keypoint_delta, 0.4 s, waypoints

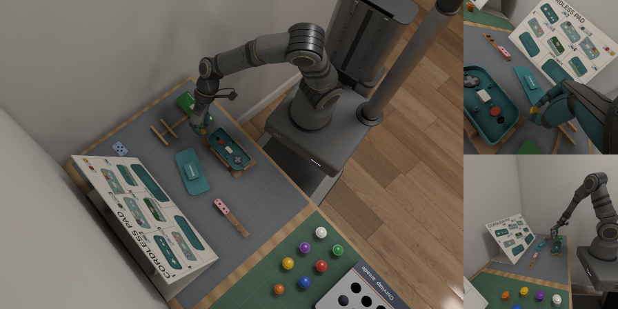R -59 1202 571, 12 99 -11, -61 -1 -79, 5, tips 13 26 105, 14 51 105, 6 37 53. Base. Camera 1275, 3 93 38, 100 -3 0

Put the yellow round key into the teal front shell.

R545528495500500502512500506t501512497i502488496m500500500 B500500500
